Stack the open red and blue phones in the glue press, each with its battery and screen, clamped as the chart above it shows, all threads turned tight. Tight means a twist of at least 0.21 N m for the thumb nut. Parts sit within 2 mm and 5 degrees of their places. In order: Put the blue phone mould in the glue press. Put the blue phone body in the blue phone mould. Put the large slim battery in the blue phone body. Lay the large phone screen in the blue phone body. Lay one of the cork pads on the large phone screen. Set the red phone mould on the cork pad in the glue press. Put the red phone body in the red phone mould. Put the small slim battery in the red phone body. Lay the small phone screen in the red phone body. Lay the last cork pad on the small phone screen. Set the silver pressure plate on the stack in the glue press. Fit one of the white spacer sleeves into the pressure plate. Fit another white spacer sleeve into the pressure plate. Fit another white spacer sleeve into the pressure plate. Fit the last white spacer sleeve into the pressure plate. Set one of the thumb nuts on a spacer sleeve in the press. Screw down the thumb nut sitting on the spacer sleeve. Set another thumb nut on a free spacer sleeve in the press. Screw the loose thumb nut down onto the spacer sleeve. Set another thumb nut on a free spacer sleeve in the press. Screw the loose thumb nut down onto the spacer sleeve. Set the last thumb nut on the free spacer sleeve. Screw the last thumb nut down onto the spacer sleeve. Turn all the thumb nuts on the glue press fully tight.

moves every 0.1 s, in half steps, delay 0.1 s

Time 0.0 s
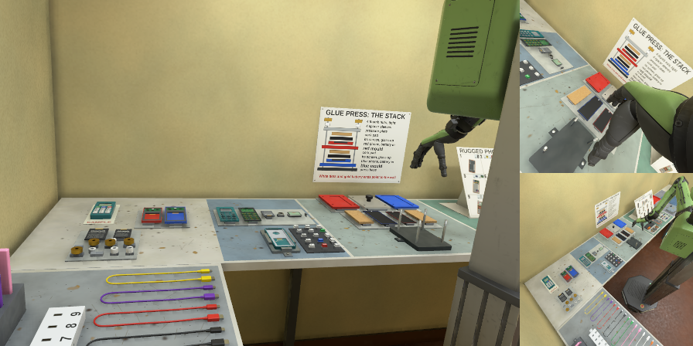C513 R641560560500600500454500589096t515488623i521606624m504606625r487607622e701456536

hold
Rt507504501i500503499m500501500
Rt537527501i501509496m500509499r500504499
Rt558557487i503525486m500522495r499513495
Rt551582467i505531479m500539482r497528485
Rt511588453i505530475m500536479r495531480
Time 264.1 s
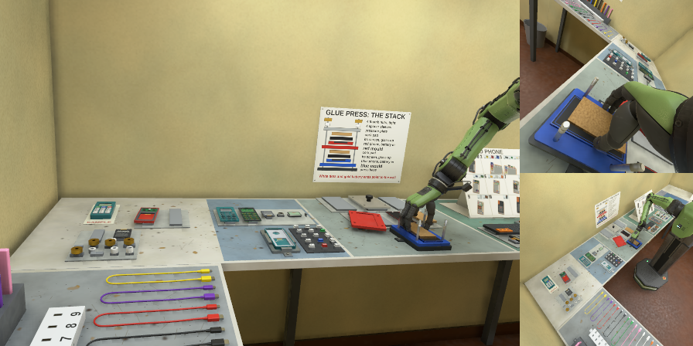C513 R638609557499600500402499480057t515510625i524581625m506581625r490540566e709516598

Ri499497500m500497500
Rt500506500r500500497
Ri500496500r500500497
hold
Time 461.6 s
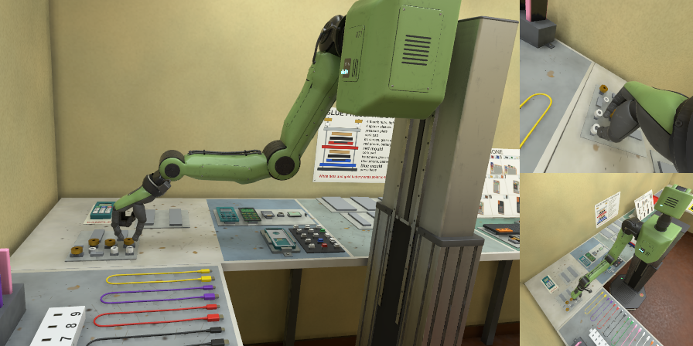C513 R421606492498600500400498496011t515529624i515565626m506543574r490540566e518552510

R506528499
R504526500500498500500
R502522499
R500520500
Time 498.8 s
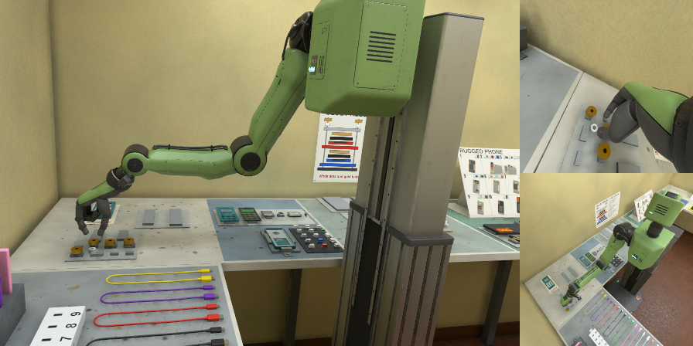C513 R397605491498600500400498500012t515528624i515565625m506543574r490540566e494549508

R496518500
R498506501
hold
hold
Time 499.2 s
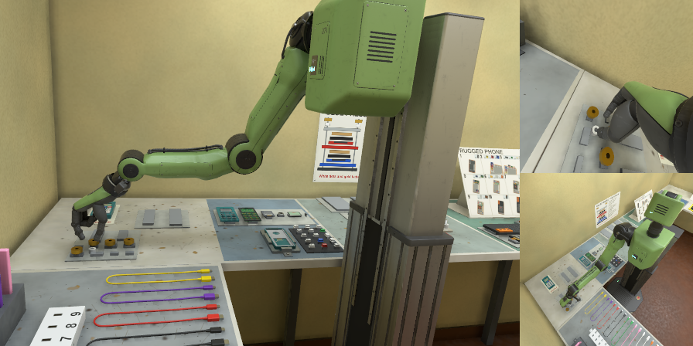C513 R396607491498600500400498499012t515528624i515565625m506543574r490540566e493549507

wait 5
R504510500
R508522503
R510530502
R505528502
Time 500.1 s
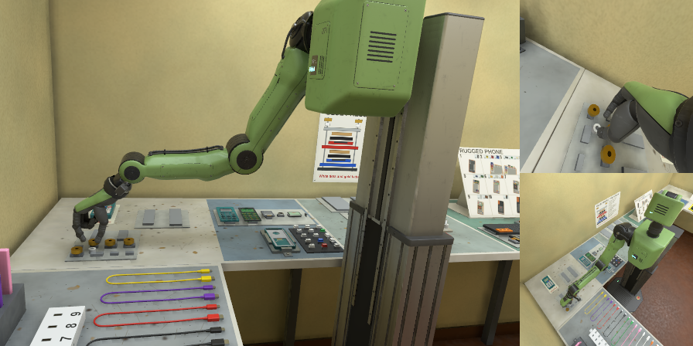C513 R397610491498600500400498499012t515528624i515565625m506543574r490540566e493549507

R502526499500498500500
R499522498
hold
R502504499
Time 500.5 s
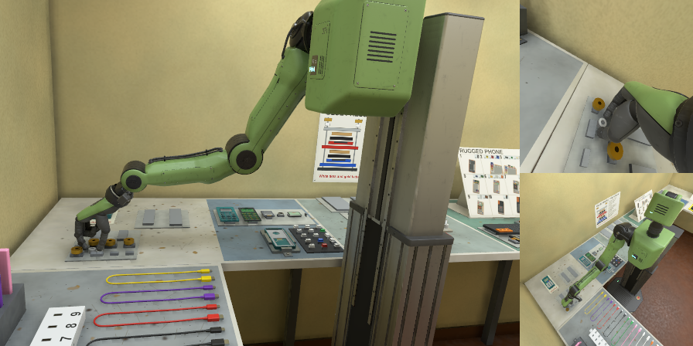C513 R398615491498600500400498498012t515528624i515565625m506543574r490540566e493549507

Rt500504500i500496500
Rt500505500i500495500
Ri500495500
Rt500506500i500495500
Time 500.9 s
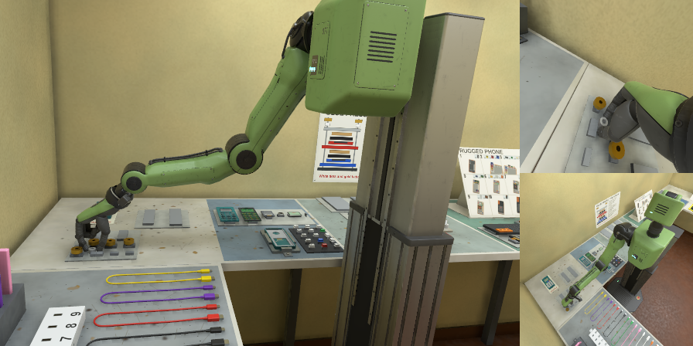C513 R398615491498600500400498498008t515530625i515562625m506543574r490540566e493549507

R498502501t500504500i500498500
Rt501506498i501496498m500500499r500500499
Rt501509497i501493497m500500497r500500497
Ri501494498
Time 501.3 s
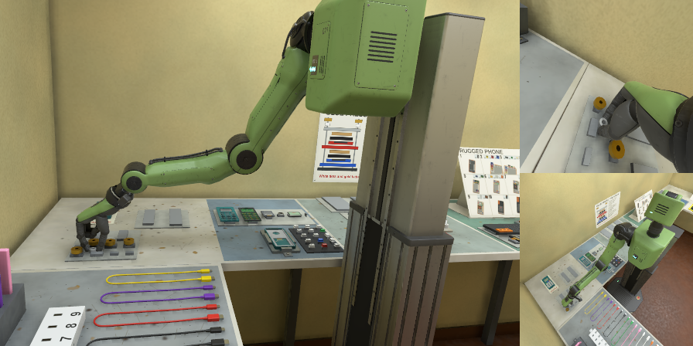C513 R398615491498600500400498498006t515531625i516559625m506544574r490540565e493549507

Rt501510498i501493499m500500497r500500497
Rm500500497r500500497
Ri501493498m500500497
Rm500500497r500500497
